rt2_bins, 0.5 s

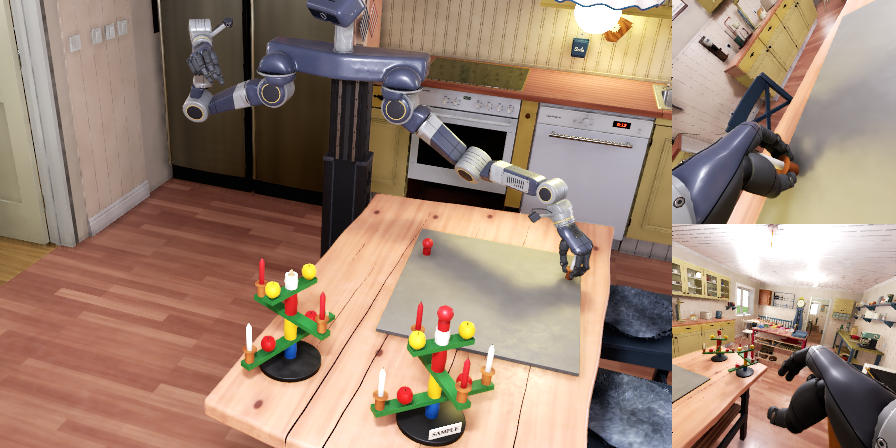R 338 -302 473, 35 57 -74, 91 0 42, 46, tips 15 16 125, 23 77 126, 6 78 126, -10 40 66, -21 39 59. L 338 795 39, -5 5 -100, -63 -78 -1, 15, tips 15 -31 125, 24 -61 126, 6 -62 126, -10 -40 66, -21 -39 59. Base. Camera 2195 584 1063, -86 -23 -46, -28 96 4

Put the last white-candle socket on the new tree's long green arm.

0 128 128 128 128 128 128 132 128 128 128 128 128 128 128 128 128 128 128 128 128 128 128 128 128 128 128 128 128 255 130 111 122 127 135 125 127 136 124 128 128 124 129 128 125 128 128 128
